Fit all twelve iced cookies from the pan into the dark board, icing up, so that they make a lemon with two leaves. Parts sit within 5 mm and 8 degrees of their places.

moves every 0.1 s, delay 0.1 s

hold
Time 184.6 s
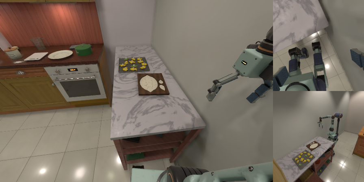C542 R591571315499600500600501494138e543502241

hold
Re504501497
hold
Re506501496
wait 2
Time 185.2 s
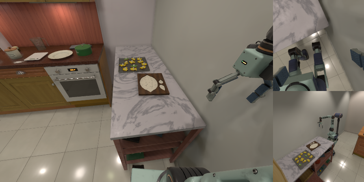C542 R591571315499600500600501494138e545503240

hold
hold
B499501499
B498503496
B496505492
B494508487
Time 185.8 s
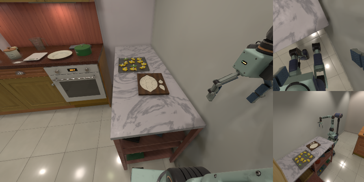C542 R591571315499600500600501494138e545503240

B492511483
B491514479
B489516476
B487519473
B486521469
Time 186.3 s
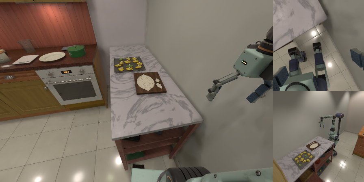C542 R591571315499600500600501494138e545503240

B484523466
B483525462
B481528459
B480530457
B479532454
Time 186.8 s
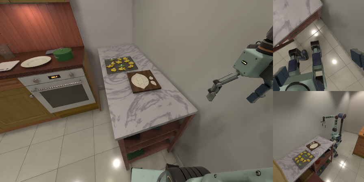C542 R591571315499600500600501494138e547503241

B478534450
B477535448
B477536447
B476537446
B475538444
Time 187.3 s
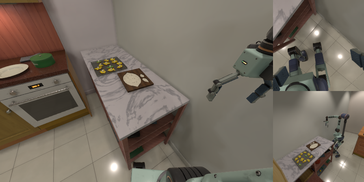C542 R591571315499600500600501494138e547503241

B474540442
B474540441
B474541440
B474541440
B473542440
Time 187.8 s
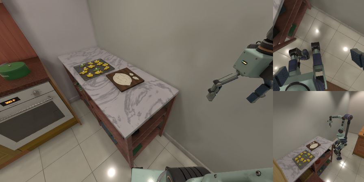C542 R591571315499600500600501494138e545503240

B473542439
B474541440
B474540441
B474540441
B475539442
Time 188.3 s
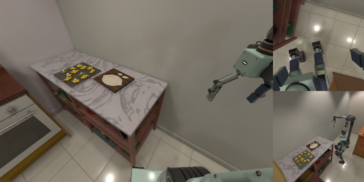C542 R591571315499600500600501494138e545503240

B475539443
B475537446
B476536448
B478534450
B479533451
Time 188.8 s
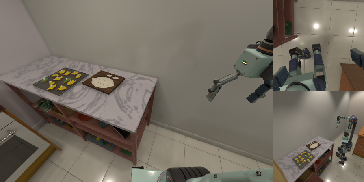C542 R591571315499600500600501494138e545503240

B479532453
B480530457
B482527460
B483525463
B485523466
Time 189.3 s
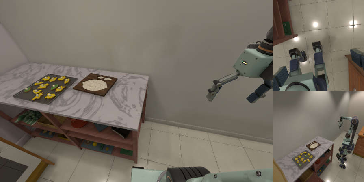C542 R591571315499600500600501494138e547503241

B486520470
B487518473
B489515477
B491513480
B493510484
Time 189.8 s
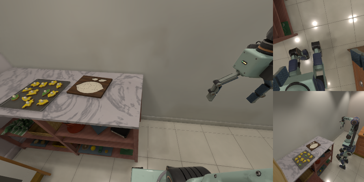C542 R591571315499600500600501494138e546503240

B495508488
B496505493
B498502497
hold
hold
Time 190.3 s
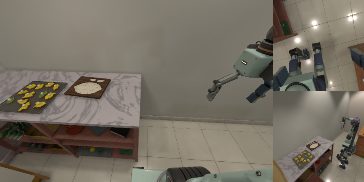C542 R591571315499600500600501494138e545503240

hold
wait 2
B500501500
B500503500
B500506500
B500508500
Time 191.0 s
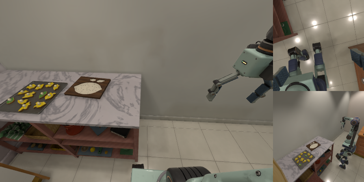C542 R591571315499600500600501494138e545503240

B500510500
B500511500
B501513500
B501516500
B501518500
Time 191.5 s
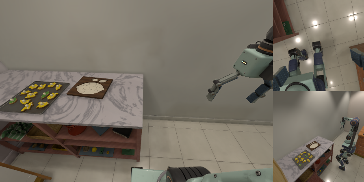C542 R591571315499600500600501494138e544503240

B500519500
B500521500
B500523500
B501525500
B501526500
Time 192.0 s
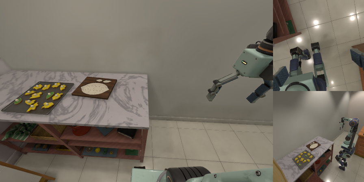C542 R591571315499600500600501494138e544503240

B501528500
B501529500
B501530500
B500532500
B500533500
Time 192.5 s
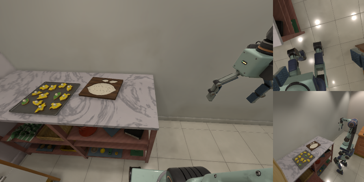C542 R591571315499600500600501494138e545503240

B501534500
B501535500
B501536500
B501537500
B501538500
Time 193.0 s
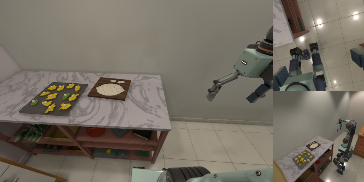C542 R591571315499600500600501494138e543503240

B501539500
B501539500
B501539500
B501540500
B501541500
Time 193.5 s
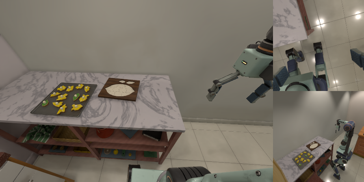C542 R591571315499600500600501494138e545503240

B501541500
B501541501
B501541501
B501540500
B501540500
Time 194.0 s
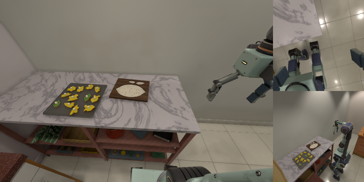C542 R591571315499600500600501494138e545503240

B501539500
B501539500
B501538500
B501539500
B501537500
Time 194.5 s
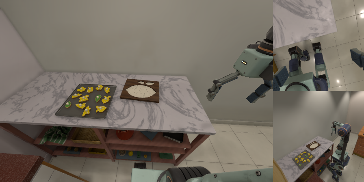C542 R591571315499600500600501494138e543503240

B501536500
B501535500
B500534500
B500533500
B501532500
